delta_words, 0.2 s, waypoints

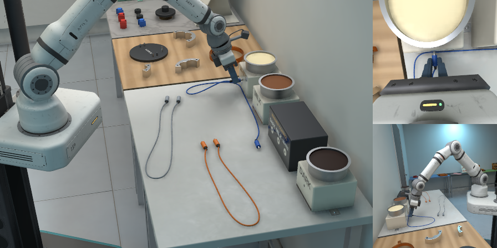R 137 1020 1895, 34 94 6, 18 0 -98, 13. Base. Camera 1074, -2 54 84, 100 3 0

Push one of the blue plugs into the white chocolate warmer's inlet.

R right 6 away 1 ccw 1 close 13 B500500500
